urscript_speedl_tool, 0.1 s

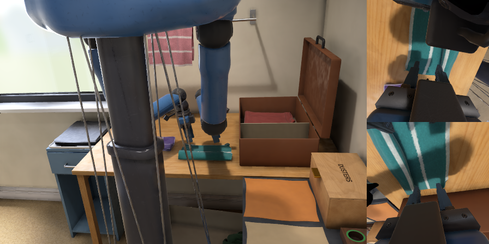R 113 680 1408, 24 97 -8, 16 4 99, 43. L -17 680 1430, 18 98 -8, -17 -5 -99, 43. Base. Camera 1516, -3 38 92, 100 8 0

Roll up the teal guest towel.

speedl(in_tool([0.005, 0.101, 0.040, -0.07, -0.01, 0.02]), a=5) # right
rq_move(146) # right
speedl(in_tool([-0.005, -0.096, 0.041, 0.07, 0.00, 0.02]), a=5) # left
rq_move(145) # left
set_base([0.000, 0.000, 0.00])
